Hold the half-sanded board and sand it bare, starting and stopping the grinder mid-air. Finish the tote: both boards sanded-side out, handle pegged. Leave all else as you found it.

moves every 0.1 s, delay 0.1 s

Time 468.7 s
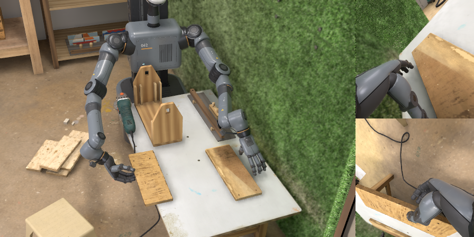C536 R460855623599500484501600502032t517522624i526571625m506571625r485571621e408804718 L594848636517598507458500591096t517526616i531381615m506380617r481380613e563793744

R514500498t500506500i499494500m500495500r500495500 L486511498499501501500
Rt500506500m500495500r500495500 L473504496499502503500
Rt500505500i499494500m500494500r500495500 L467502495499503504500t501501500
Rt500505500i499494500m500494500r500495500 L464502494499503504500
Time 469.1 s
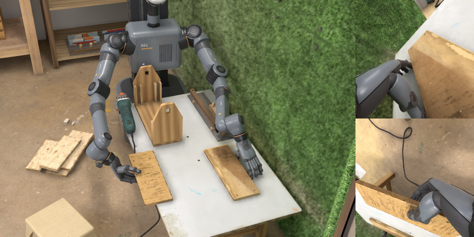C536 R466855622599500484500600502023t517527624i525566625m506567625r486568621e412803717 L589853635515599506459501591096t516526616i531380615m506380616r481380613e561795744

Rt500505500i499494500m500494500r500495500 L464502495500503504500i500502501
R502500500t500500499i499494500m500494500r500495500 L464502495500503504500t502500500
Rt500499500m500494500r500495500 L464502495499503504500
Rt501509498i500495498m500498499r501492500 L464502495499503504500
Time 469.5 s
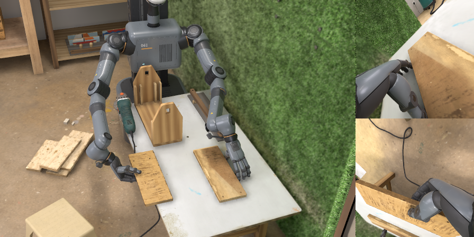C536 R466855622599500484500600502014t517530624i525560625m506560625r486563621e412803717 L575853633510599504462500593096t516527616i531381615m506379616r481380613e558796744

Rt503524492i499489495m500496497 L464502495500503504500t502500500e491499496
Rt505537484i499482492m500492495r500496501 L464502495500503505500m500502502
Rt505538482i498480491m500490495r500495498 L465502495500503505500
Rr500494497 L465502495500504505500m500503502
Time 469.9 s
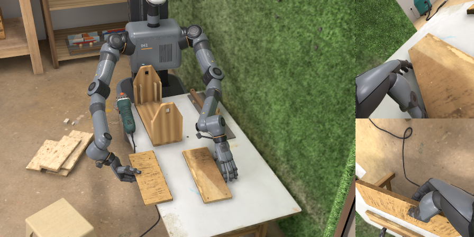C536 R466855622599500484500600501010t517532623i525558625m506559624r486559622e412803717 L560853630505600502466500594096t517527615i530381616m506378616r481380613e555797743

Rr501493497 L470502497498507508500t501500500m500504502
Rr500494498 L477502499497510512500m500505502
L485501500496511514500m500505502
R501497500 L488500501496512514500t499500500m500506502
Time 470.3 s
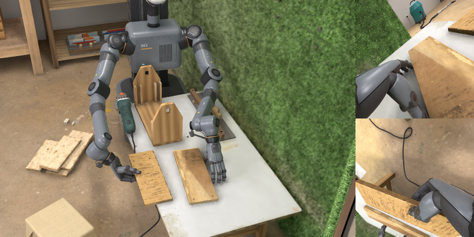C536 R466855621599500484500600501010t516532623i525558625m506559624r486559621e412803717 L548853628494600497474501596096t518527615i530382616m506378616r481380613e554798743

R496483499500500500500 L492500502496512514500
R491466498499499500500e478492503 L492499502496512515500
R486460496495497503500 L492499501495512515500i500499500
R485463496491495507500 L489499500495511515500r500501501
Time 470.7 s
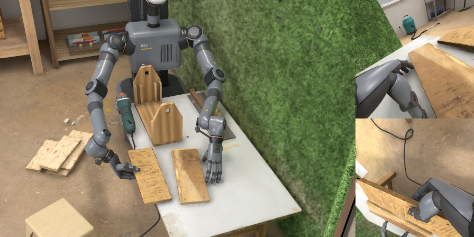C536 R464848621599501485500600501010t517532623i525559625m506559624r486558621e408802717 L544852628474596493489504599096t517527615i530382616m506382617r481379612e558800746

R487470497488493509500 L483498499495507516500m500498499
R489476497487492509500 L477498499495503517500m500497499
R490481497487492508500 L473499498495501517500m500497499
R491483497487493508500 L468499497496500517500
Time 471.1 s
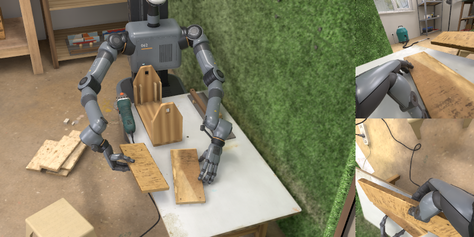C536 R459836620599511494488598485010t517532623i525559625m506559624r486558621e401797718 L536851627452587490498511599096t517527615i531381616m506382617r481380613e557801745

R491485497487493509500 L467500497496498517500
R492485497487493509500 L467500497495498516500t500499501
R492485498487493509500 L466501498496497515500t500498501
R492485498487492509500 L465502499496497514500
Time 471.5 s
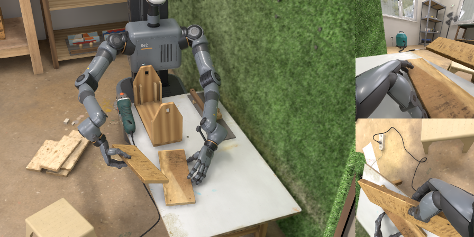C536 R455830619597525501477591464010t517532623i525559625m506559624r486558621e397794718 L522850626432572484494516599096t517527615i531381616m506380616r481380613e552804745

R492486498487492508500 L466502499496497514500
R493486498487493508500 L467502499495496513500
R492487498487493509500 L465502499495496513500
R493487499488493509500 L465502499495497513500t498497501
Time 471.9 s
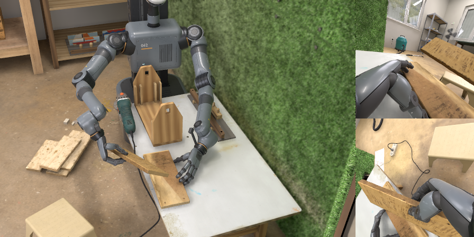C536 R451824618592538506471578444010t517532623i525559625m506559624r486558621e394792719 L508849625420556478486519597096t518527615i531381616m506380617r481380613e546808746

R493487499487493509500 L464502499495497514500
R493487499487493509500 L466502500496497512500
R493487499487493509500 L477502501497498507500t497499500
R494487499487493509500e491492504 L490501501498499503500t496500500
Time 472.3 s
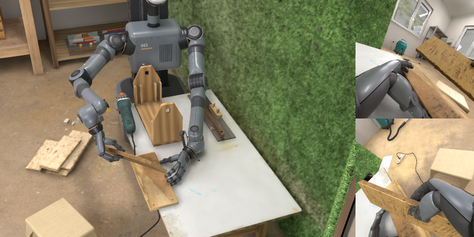C536 R448820617585552507468561428010t517532623i525559625m506559624r486558621e390790720 L494849624412538471478521595096t519525616i531381616m506380617r481379613e535806744

R494488499487493509500r500494497 Le500500500
R495488499488493509500
R495489500488492509500 Lt496500499r500501500
R495489500487492509500m500491496r500496498 Lt496501499r500501500
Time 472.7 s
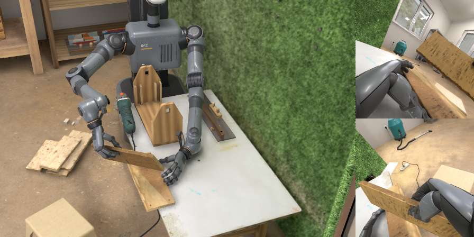C536 R445815617576565504469541414010t517532623i525559625m506559624r486558621e386787722 L491849624411535470476522595096t518525616i531381616m506380617r481380613e534805743

R494490500487493509500 Lt496501499
R495490500487493509500
R495490501487493509500 Lt495502499
R496491501487493509500
